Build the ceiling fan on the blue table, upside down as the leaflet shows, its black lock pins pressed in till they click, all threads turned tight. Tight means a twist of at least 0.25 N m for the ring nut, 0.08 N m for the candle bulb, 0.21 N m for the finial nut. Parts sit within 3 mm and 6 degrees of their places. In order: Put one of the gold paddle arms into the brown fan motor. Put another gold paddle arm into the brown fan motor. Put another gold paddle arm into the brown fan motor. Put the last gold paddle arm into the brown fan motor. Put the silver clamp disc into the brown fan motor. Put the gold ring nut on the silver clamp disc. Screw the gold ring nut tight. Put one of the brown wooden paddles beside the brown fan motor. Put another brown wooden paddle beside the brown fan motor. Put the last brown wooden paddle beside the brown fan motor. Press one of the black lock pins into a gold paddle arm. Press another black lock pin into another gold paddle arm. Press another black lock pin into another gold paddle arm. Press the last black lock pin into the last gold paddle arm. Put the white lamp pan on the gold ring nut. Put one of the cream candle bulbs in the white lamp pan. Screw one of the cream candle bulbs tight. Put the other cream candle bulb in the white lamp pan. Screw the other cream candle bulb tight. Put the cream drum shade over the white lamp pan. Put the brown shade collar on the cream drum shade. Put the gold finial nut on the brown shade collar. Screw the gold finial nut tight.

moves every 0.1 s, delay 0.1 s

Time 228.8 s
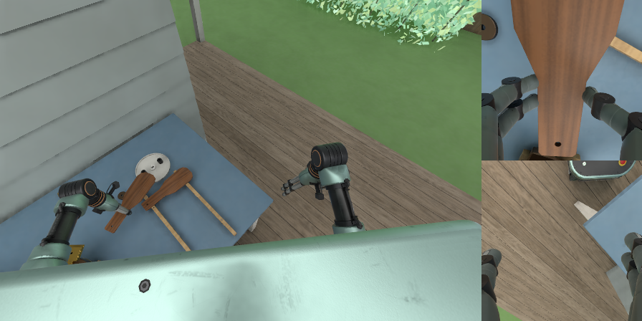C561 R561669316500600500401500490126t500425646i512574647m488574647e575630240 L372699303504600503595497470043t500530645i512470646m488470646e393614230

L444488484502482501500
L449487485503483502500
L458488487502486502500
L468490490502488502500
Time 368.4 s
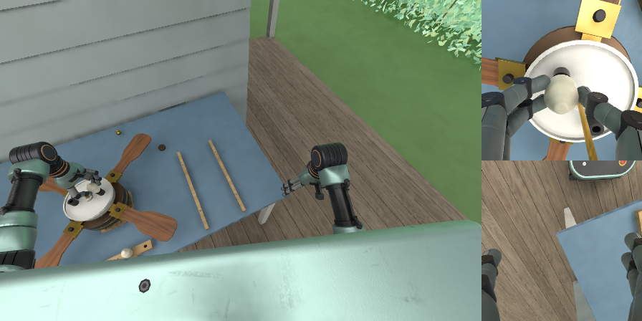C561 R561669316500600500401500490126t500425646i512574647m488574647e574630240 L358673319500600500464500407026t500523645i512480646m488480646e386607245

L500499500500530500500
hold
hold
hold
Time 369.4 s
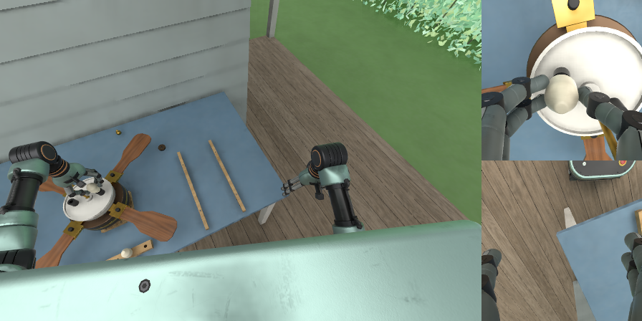C561 R561669316500600500401500490126t500425646i512574647m488574647e574630240 L357673319500600500448500415031t500525645i512478647m488478647e387607245

L501499499500450501500m500496500
L502498499500449501500t500501500m500497500
L502498499500449500500
L501499499501449500500
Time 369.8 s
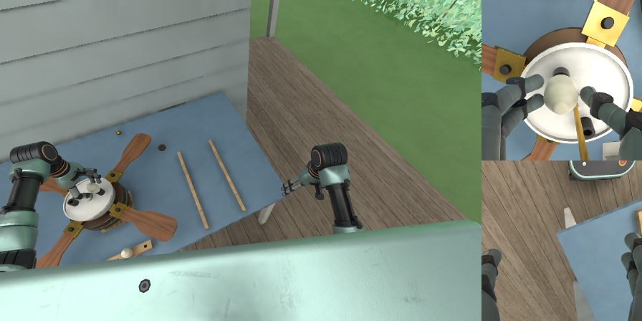C561 R561669316500600500401500490126t500425646i512574647m488574647e574630240 L358673319499600500518500402039t500528646i512473647m488473647e387607245

L501499500501450500500
L501499499500450500500
L501499499500449500500
L501498500500453500500
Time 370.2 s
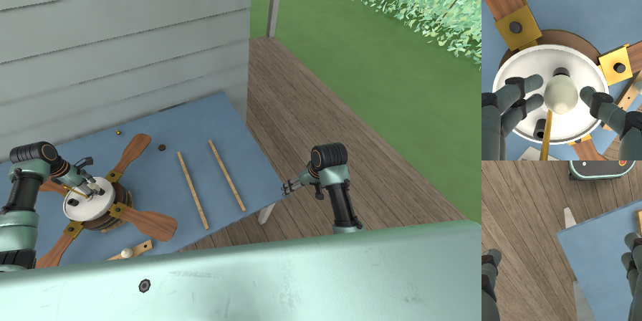C561 R561669316500600500401500490126t500425646i512574647m488574647e575630240 L358673319500600500581500441039t500528646i512472647m488473647e387607245

L501498500500470500500
L501499499500490500500
hold
hold
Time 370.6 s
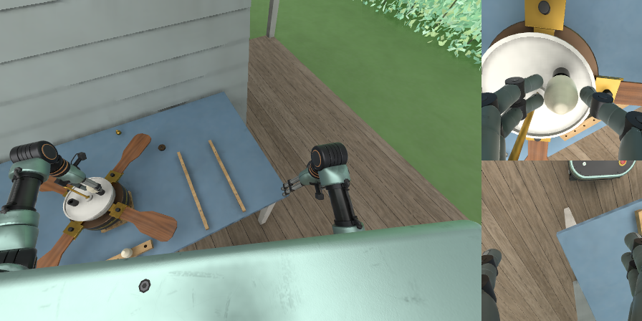C561 R561669316500600500401500490126t500425646i512574647m488574647e574630240 L358673319500600500596500473039t500528646i512472647m488473647e387607246

Lt500496500i500505500m500504500
L502498498t500495500i500506500m500505500
L502498498501501500500t500495500m500505500
Lt500495500i500506500m500505500
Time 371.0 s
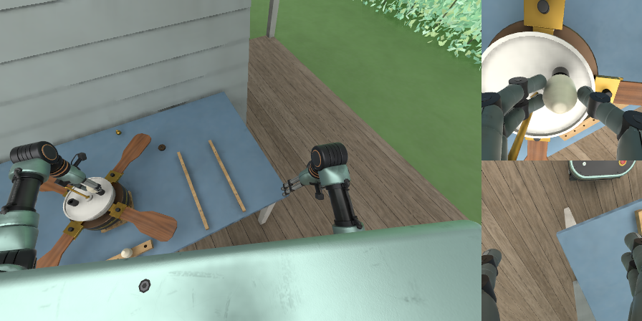C561 R561669316500600500401500490126t500425646i512574647m488574647e574630240 L358673319500600500596500473030t500524646i512477647m488477647e387607245

L501499499500501500500t500498499i500502499m500502499
L501499499500505501500t500493497i500506497m500505498
L501499499500522501500t500487495i500510496m500509497
L500499499500540500500t500485495i500512497m500510497
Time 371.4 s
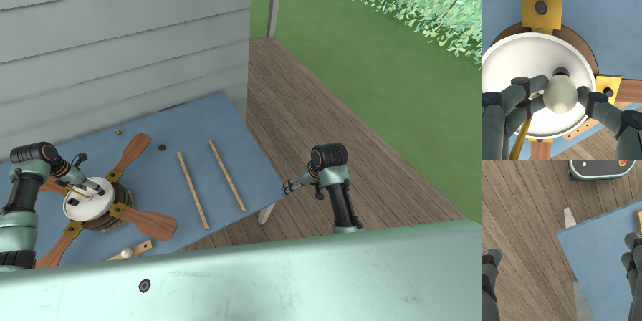C561 R561669316500600500401500490126t500425646i512574647m488574647e575630240 L358673319499600500591501458027t500522645i512479646m488479646e387607245

L500498499500549500500i500511497m500510497
L500498499500552500500i500511497m500510497
L501499499500551500500
L501499499500550500500
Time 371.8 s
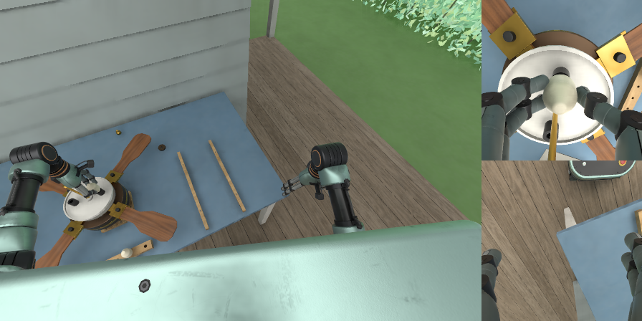C561 R561669316500600500401500490126t500425646i512574647m488574647e574630240 L358673319500600500538500408026t500522645i512479646m488479646e387607245

L501499499500550500500
L500498499500551500500
L500498499500550500500
L501499500500547501500
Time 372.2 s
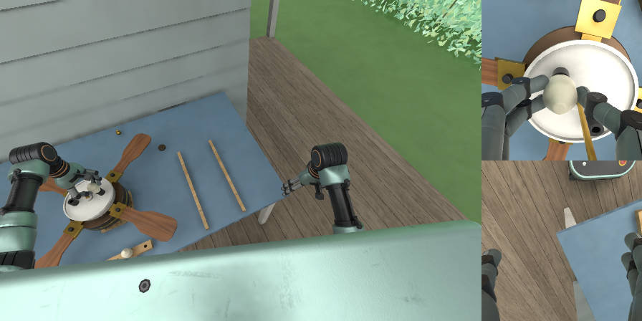C561 R561669316500600500401500490126t500425646i512574647m488574647e574630240 L358673319500600500464500407026t500522645i512479646m488479646e387607245

L501499500500529501500
L501498499500511500500
hold
hold
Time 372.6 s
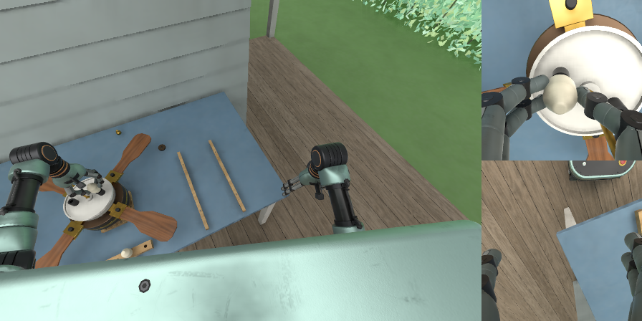C561 R561669316500600500401500490126t500425646i512574647m488574647e575630240 L358673319500600500441500420026t500522645i512479646m488479646e387607245

Lt500490497i500509498m500508498
L501498499500499500500t500496499i500503499m500503499
L501499499500498500500t500501500i500499500m500499500
L501499499500494500500t500502500i500498500m500498500
L501499499500477500500t500503500i500497500m500497500
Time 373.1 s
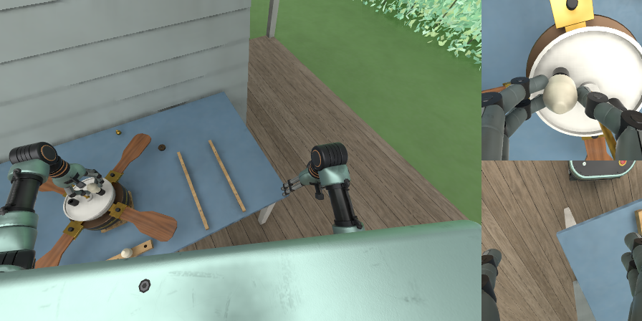C561 R561669316500600500401500490126t500425646i512574647m488574647e574630240 L358673319500600500444500417029t500524645i512477647m488477646e387607245

L501499499500459500500t500503500i500496500m500496500
L501499499500451501500m500497500
L502498499500449501500t500502500i500497500m500498500
L502498499500449500500t500502500m500499500
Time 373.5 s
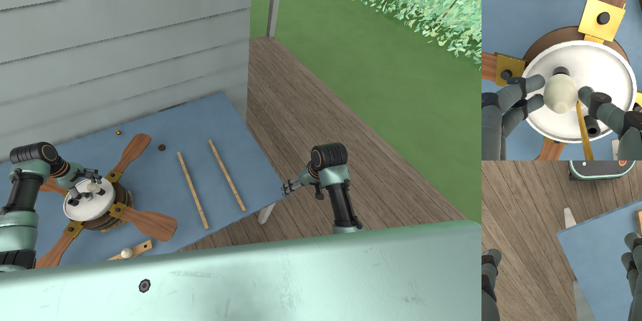C561 R561669316500600500401500490126t500425646i512574647m488574647e575630240 L358673319499600500508500400036t500527645i512474647m488474646e387607245

L501499499501449500500m500499500
L501499499501449500500
L501499499500450500500t500501500
L501499499500449500500
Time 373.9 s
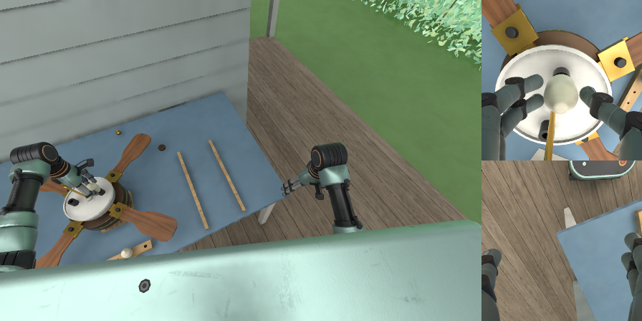C561 R561669316500600500401500490126t500425646i512574647m488574647e574630240 L358673319500600500575500434038t500528645i512473647m488473646e387607245

L502498500500452500500
L501498500500471500500
hold
hold
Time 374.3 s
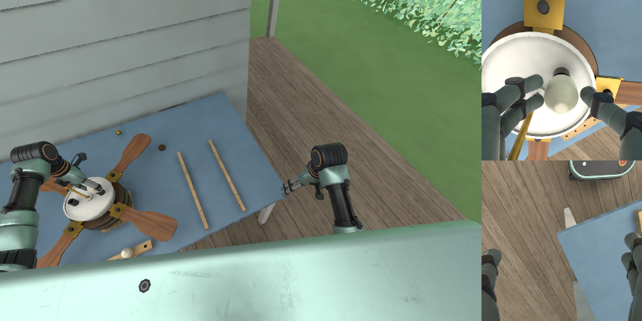C561 R561669316500600500401500490126t500425646i512574647m488574647e574630240 L358673319500600500596500473039t500529645i512473647m488473646e387607246

L501499499501500500500
hold
hold
L501498498t500496500i500504500m500504500
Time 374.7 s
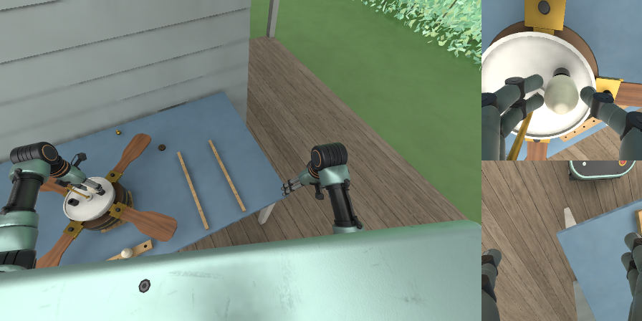C561 R561669316500600500401500490126t500425646i512574647m488574647e574630240 L358673319500600500596500473039t500529645i512473647m488473646e387607245

L501498498500501500500t500495500i500505500
Li500505500m500504500
L501499499500501500500t500495500i500505500m500504500
Lt500495500i500505500m500504500
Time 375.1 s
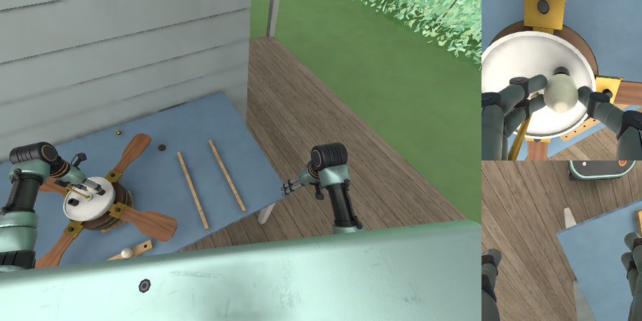C561 R561669316500600500401500490126t500425646i512574647m488574647e574630240 L358673319500600500596500472029t500524645i512478647m488478646e387607245

L501499499500505500500t500498499i500502499m500501500
L501499499500522500500t500493498i500506498m500504499
L501499499500540501500t500487495i500510496m500509497
L501499499500550501500t500485494i500512496m500510496
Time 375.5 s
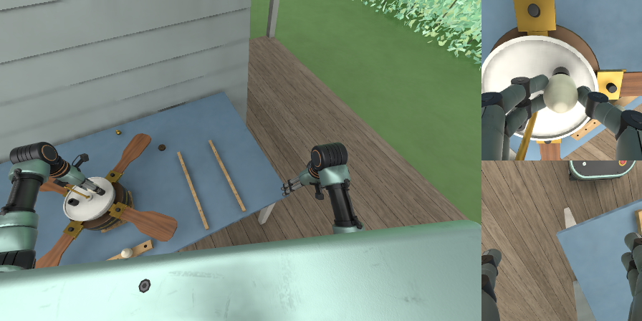C561 R561669316500600500401500490126t500425646i512574647m488574647e574630240 L358673319500600500582500443027t500522645i512479646m488479646e387607245

L500499499500550500500t500485495i500513497m500511497
L500498499500550500500i500512496
L500498499500551500500m500510497
L501499499499552500500i500512496
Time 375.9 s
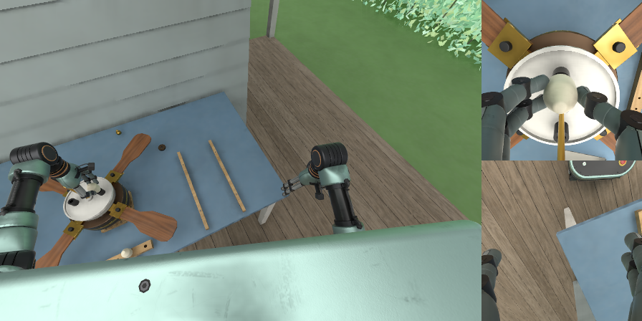C561 R561669316500600500401500490126t500425646i512574647m488574647e574630240 L358673319500600500520500402025t500522645i512479646m488480646e387607245

L501499499499551500500
L501499499500551500500
L500498499500546500500
L501498499500529500500
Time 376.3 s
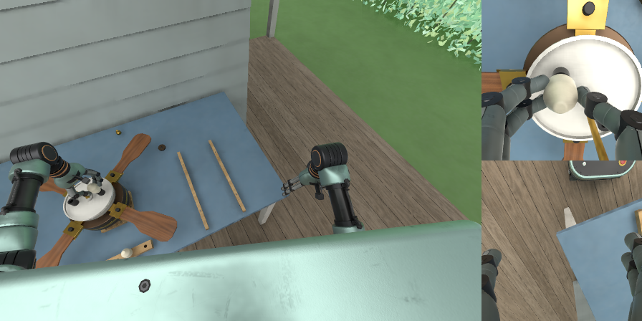C561 R561669316500600500401500490126t500425646i512574647m488574647e574630240 L358674319500600500449500414025t500522645i512479646m488480646e387607245

L501499500500511500500
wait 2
Lt500489497i500509498m500507498
Lt500496499i500503499m500503499
L501498499500498500500t500501500i500499500m500499500
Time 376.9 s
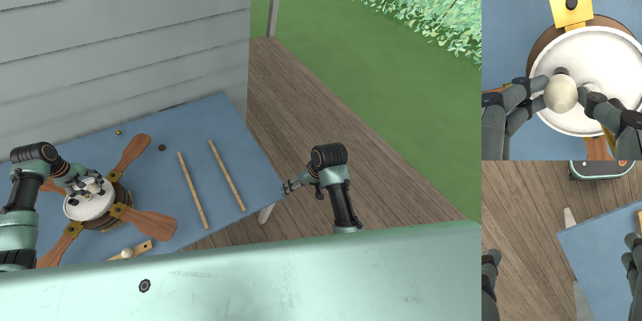C561 R561669316500600500401500490126t500425646i512574647m488574647e574630240 L358674319500600500441500419026t500522645i512479647m488480646e387607246

L501499499500494500500t500502500i500498500m500498500
L501499499500478501500t500503500i500497500m500497500
L501499498500460501500t500504500i500496500m500496500
L502499498501451500500
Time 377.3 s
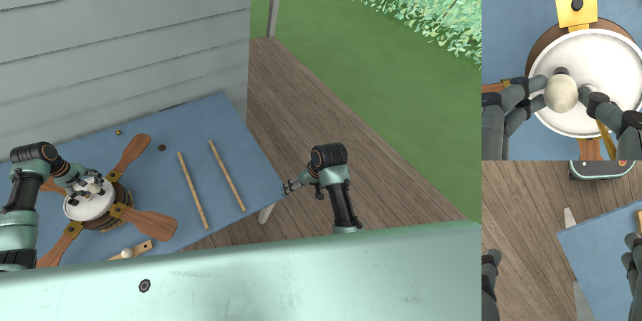C561 R561669316500600500401500490126t500425646i512574647m488574647e575630240 L358674319499600500462499407032t500525646i512476647m488477646e387607245

L502498499501450500500i500497500m500497500
L501498499500449500500m500498500
L501499499500449500500m500498500
L501499499500450500500
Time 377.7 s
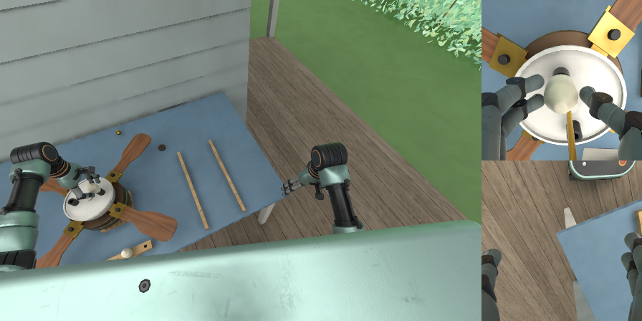C560 R561669316500600500401500490126t500425646i512574647m488574647e574630240 L358674319500600500536500407038t500528646i512473647m488474646e387607245

L501499500501449500500t500501500
L501498500501449500500
L501498499500453500500
L501499499500471500500
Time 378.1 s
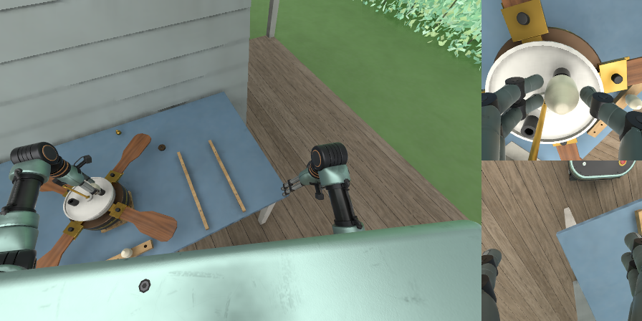C561 R561669316500600500401500490126t500425646i512574647m488574647e574630240 L358673319500600500591500458039t500529646i512473647m488473646e387607245

L501499499500490500500
hold
hold
Lt500496500i500504500m500504500
